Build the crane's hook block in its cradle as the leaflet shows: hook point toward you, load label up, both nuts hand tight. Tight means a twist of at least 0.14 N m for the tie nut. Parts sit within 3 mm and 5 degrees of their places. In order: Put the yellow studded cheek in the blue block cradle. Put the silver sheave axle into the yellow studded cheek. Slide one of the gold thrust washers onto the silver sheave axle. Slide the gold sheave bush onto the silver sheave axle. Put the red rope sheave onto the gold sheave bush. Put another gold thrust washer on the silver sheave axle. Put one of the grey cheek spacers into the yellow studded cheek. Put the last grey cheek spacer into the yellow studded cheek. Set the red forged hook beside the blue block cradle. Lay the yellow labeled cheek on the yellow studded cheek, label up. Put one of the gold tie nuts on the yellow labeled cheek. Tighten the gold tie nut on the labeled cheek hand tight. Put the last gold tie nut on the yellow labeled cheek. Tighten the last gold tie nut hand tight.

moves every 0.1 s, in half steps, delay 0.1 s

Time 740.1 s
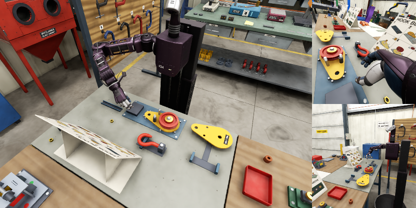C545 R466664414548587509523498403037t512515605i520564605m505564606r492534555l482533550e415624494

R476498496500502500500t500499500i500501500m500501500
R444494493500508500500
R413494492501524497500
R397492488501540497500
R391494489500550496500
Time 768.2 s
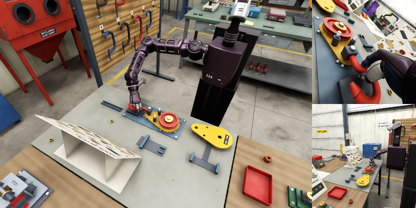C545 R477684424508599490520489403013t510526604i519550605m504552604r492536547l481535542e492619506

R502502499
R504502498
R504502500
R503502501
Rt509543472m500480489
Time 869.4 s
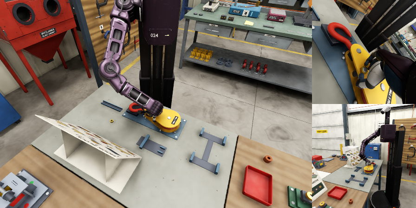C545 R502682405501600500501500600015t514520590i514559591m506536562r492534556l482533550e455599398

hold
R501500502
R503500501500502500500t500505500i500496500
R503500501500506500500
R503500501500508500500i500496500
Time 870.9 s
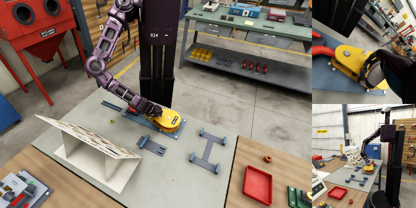C545 R502682405500600499586501551006t515526591i515553592m506536557r492534551l482534546e432598408

R503500503501600497500t502517490i504482489r500500498e440554603
R502502504499598498500t501515492i503485491m500500498r500501498l500501498e455576631
R501502502498604501500t501513493i503487492m500501498r500501498
R503500501498612501500t501512494i503488493
R503500501498620501500t501511494i502489494r500501499
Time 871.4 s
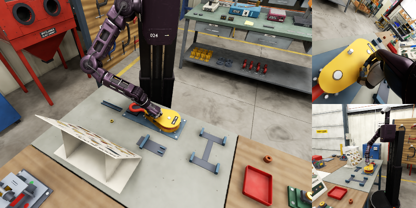C545 R502682405500600500593500464007t515526591i516552592m506537553r492535548l482535543e423615439

R501500502498624501500t501510495r500501499l500500499
R498500501498624501500
R498500501499624503500t502511495
R496500502499594503500
R497500503499548503500
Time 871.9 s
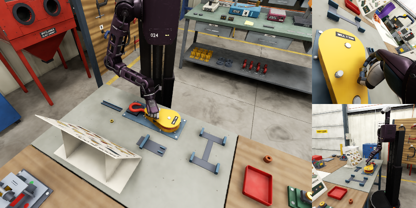C545 R501682405501600500513500401007t515526590i515553592m506537553r492536547l481535542e448630473

hold
hold
R498500501501498502500t500507497i501491496
R498500501501496502500t499502499i500497499
R498500501500494500500t499499500i500501500
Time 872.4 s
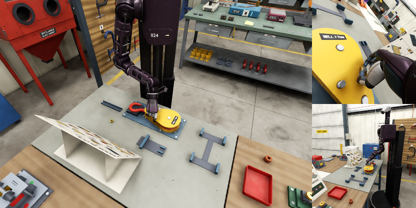C545 R501682405500600500502500400007t516526590i515553592m506537553r492536547l481535542e450630474

R500502500500484500500t499496501i500504500
R502502499500444500500t499494501i500506500
R504500498500402500500t499495500i499505499m500499504r500498502l500500501e387466409
R502500499500380500500t499498499m500500505r500498505l501498504
R500502500500376500500i499500500m500500505r500499504l500499503
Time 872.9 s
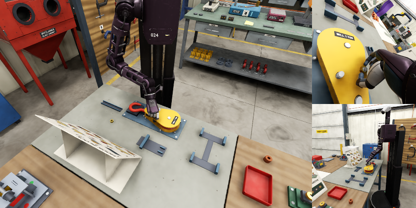C545 R502682405500600499549499413015t515520591i515559592m506537555r492534548l481535543e432624458

R502502499502376499500m499500505l501499505
R502500499503378501500m499500504r500500502
R499498498503384501500m500500503l500499503
R497498497503392501500m500500502r500500502e524422361
R497498497502394499500r500500502l500500501
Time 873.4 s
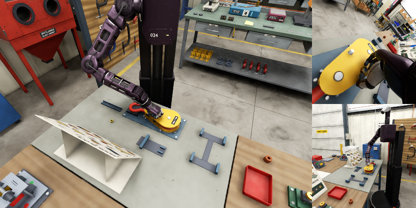C545 R501682405499600499600501509015t514520590i514559592m505537562r492534553l482532549e425605419

R502498499502390499500
R505498502502384499500r500500502
R506498504502378499500r500500501
R505498502502374499500
R503498503501374502500e605488451
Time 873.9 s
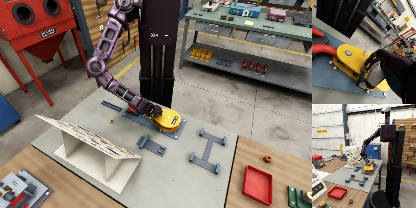C545 R501682405501600499554500584015t514520590i514559592m505537562r492534555l482533550e443602404

R503498501501396502500e593476454
R503498501501442502500
R501498502499480503500
hold
hold
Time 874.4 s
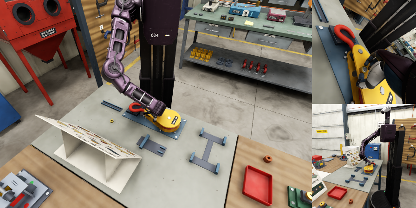C545 R502682405500600500498500600015t514520590i514559592m505537562r492534555l482533550e455599398

R503500501500502500500t500510501i501489500
Rt500503499i500496498
Rt501512496i502489494m500500498r500500498l500500499
R501500502500502500500t503519489i504483488m500500497l501500498
R501500502500510500500t504525485i505479485r500500497
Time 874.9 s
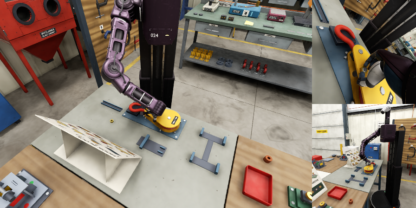C545 R502682405500600500499500600007t514525590i515553590m505537561r492534554l482533549e455599398

R502500504500522500500m500500497l501500498
R502500504500550500500t504525484i506477484r500500498l500500498
R502500504500576500500m500500497r500500498l500500498
R502500504500590500500r500500498l500500498e430502526
R501502502500594500500
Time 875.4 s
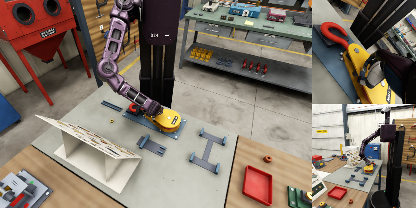C545 R501682405500600499539500592006t515526591i515554591m505537557r492534551l482533546e444599402

R501502502502594499500t504524483m500500498r500500498l500501498
R503502501502590499500e437498531
R503500501500576500500
R502500499500562500500t506525482m500501498r500501499l500501499
R503500497500546500500
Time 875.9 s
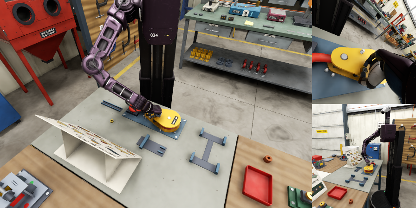C545 R501682405500600500593500537006t511526591i515553591m505537554r492534549l482534544e430599409

R503500497499532498500
R503500497499516498500t509525482r499501499
hold
hold
R504500494500502500500t509520487i504481488
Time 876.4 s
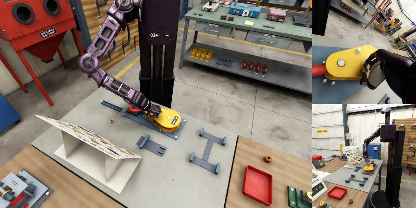C545 R501682406500600500597500523007t509526591i515553591m505538553r491535547l482535543e428599411

Rt503508497i501493497
R502500495t500499500i500501500
Rt500497500i500503500
Rt499495500i499505500
Rt501490501i498509500m500499504r500500503l500500501
Rt503493501i498507500m500500505r500499503l500498504
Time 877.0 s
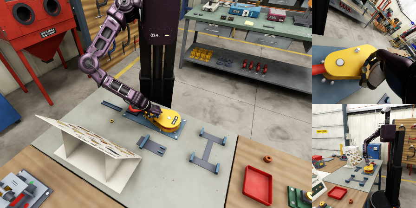C545 R501682405501600500597500523016t508520591i514559592m505537554r491535548l482535543e428599411

Rt504497500i499503500m500500505r500499506l500499503
Rt503500499m500500505
Rt502501499i500499500m500499504r500500504l500500501
R503498501m500499503l500500501
R503492501t501500500l500500501
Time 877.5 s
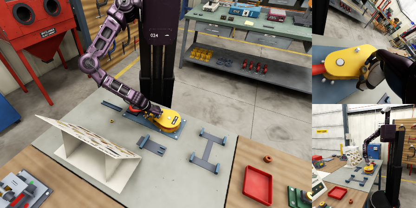C545 R501682405500600500597500523020t513517590i514562592m505537561r491534555l482533547e428599411

R503484501t501500500m500500501l500500501
R503466501l501500501
R503452501l501500501
R501454502l500500501
R501466502l500500501
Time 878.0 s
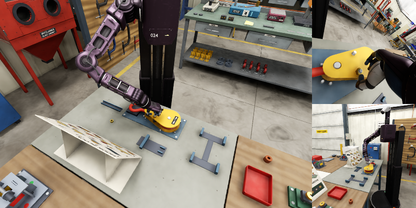C545 R501674405501600500597500523019t514517590i514562592m505536562r491534555l482533548e424595411

R503480501
hold
R503498501l500500501
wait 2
Rl501499500
hold
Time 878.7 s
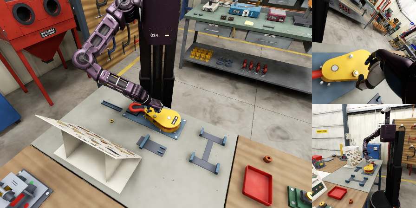C545 R501670405500600500597500523019t514517590i514562592m505536562r491534555l482532550e424594410

R501500502
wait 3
R472496502
R439492502500498500500
R409490503500494500500
R389492503500490500500
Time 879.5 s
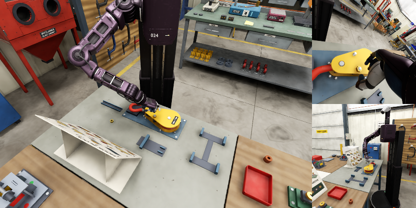C545 R490669405501600500597500524019t514517590i514562592m505536562r491534555l482532550e416589414

R375494505501486502500e435456550
R372500504501486502500e442462556
R372510504500486500500e454476557
R376524504500484500500e468486546
R383542504498484501500
